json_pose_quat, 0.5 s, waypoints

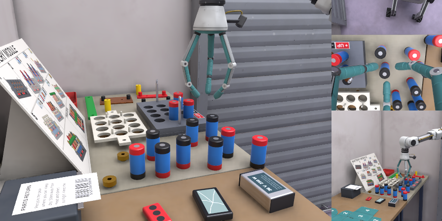R 546 -149 141, 1 0 -100, 35 94 1, 40, tips 0 -26 199, 23 13 199, -23 13 199. Base. Camera 739 512 320, -13 -94 -31, -99 13 -1
{"arm": {"position": [0.546, -0.149, 0.141], "rotation": [0.006, 0.175, 0.984, 0.002], "gripper": 0.040, "thumb": [0.000, -0.026, 0.199], "index": [0.023, 0.013, 0.199], "middle": [-0.023, 0.013, 0.199]}, "base": [0.000, 0.000, 0.000]}

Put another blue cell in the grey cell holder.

{"arm": {"position": [0.512, -0.077, 0.094], "rotation": [-0.001, 0.175, 0.984, 0.000], "thumb": [0.000, -0.027, 0.199]}}
